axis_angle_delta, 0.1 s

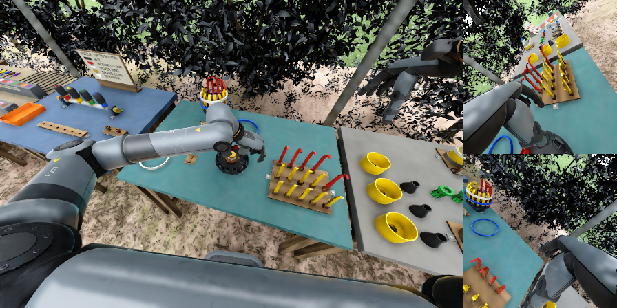R 511 -327 380, 0 0 -100, 100 0 0, 96, tips 17 -13 122, 29 106 123, 6 107 125, -18 107 121. L 471 -27 143, 1 0 -100, -29 96 -1, 31, tips 17 -13 124, 26 -77 125, 6 -44 75, -13 -40 67. Base. Camera 124 8 617, 61 7 -79, 11 -99 0

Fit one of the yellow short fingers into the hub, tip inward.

right position: 0.0 0.0 0.0; thumb: 0.0 0.0 0.0
left position: 0.0 0.0 0.0; gripper: 2.0; thumb: 0.0 -0.7 0.0; index: -0.1 0.9 0.0; middle: 0.0 0.0 0.0; ring: 0.0 0.0 0.0
base: 0.0 0.0 0.0
